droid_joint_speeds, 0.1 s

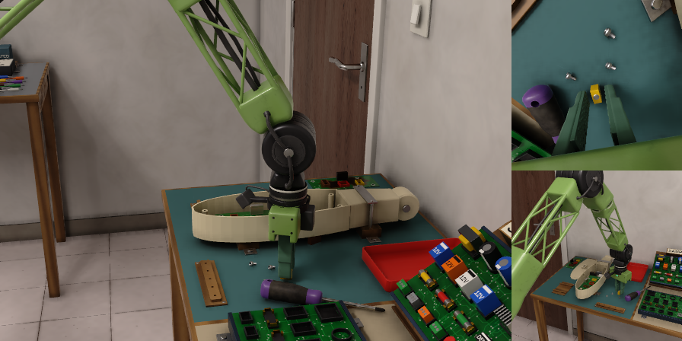R joints 15 46 103 0 32 7, 841 -206 809, 0 0 -100, 37 93 0, 24. Torso joints 593. Base. Camera 583 -1248 1414, 18 92 -36, 98 -19 0

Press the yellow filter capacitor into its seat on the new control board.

[0.00, 0.00, 0.00, 0.00, -0.01, 0.00, 1.00, 0.000, 0.000, 0.000, 0.00]
